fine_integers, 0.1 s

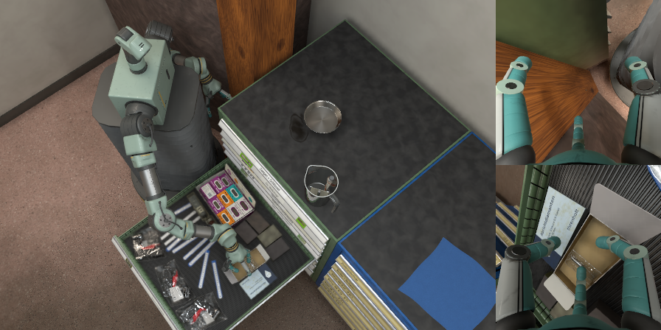R 473 -602 600, 36 -39 -85, -57 63 -53, 62, tips 0 -39 146, 33 19 147, -31 25 147. L 276 164 692, 45 -34 -82, -69 -72 -9, 142, tips 0 82 147, 71 -41 147, -71 -41 147. Camera 623 -989 2710, -8 38 -92, 99 12 -4
47336,-60160,60022,-10144,26522,-7539,6250,0,-3894,14648,3350,1941,14655,-3143,2488,14693,27640,16363,69246,26457,-11103,8670,14210,0,8202,14656,7111,-4103,14652,-7111,-4104,14652

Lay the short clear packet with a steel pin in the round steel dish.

49539,-58643,60611,-10188,26535,-7598,6444,0,-3867,14628,3393,1994,14605,-3143,2988,14693,27638,16367,69244,26448,-11098,8690,14210,0,8202,14656,7111,-4103,14652,-7111,-4104,14652
